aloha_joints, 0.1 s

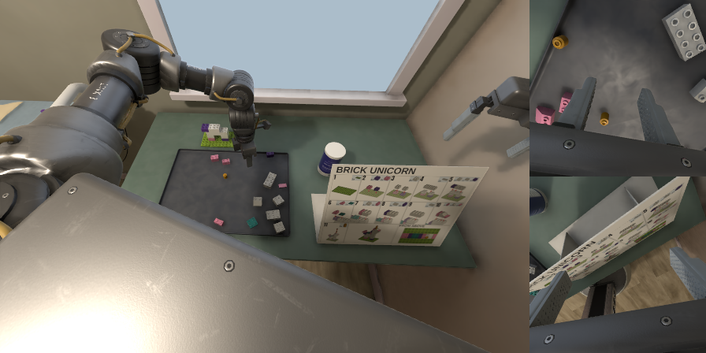R joints 130 30 -127 96 -72 32 150, 543 -287 387, 0 0 -100, 0 -100 0, 110. L joints 86 35 -110 100 -69 -7 -74, 502 264 96, 0 1 -100, -75 -66 -1, 47. Torso joints 763. Head 23 58. Camera 113 27 694, 48 20 -85, 39 -92 0
[1.508, 0.605, -1.915, 1.741, -1.210, -0.121, -1.299, 0.43, 2.274, 0.520, -2.213, 1.681, -1.258, 0.566, 2.625, 1.00, 0.763, 0.400, 1.019]

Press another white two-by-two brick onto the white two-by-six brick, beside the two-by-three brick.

[1.471, 0.475, -1.900, 1.835, -1.235, -0.179, -0.957, 0.43, 2.274, 0.521, -2.213, 1.683, -1.258, 0.565, 2.625, 1.00, 0.763, 0.399, 1.019]
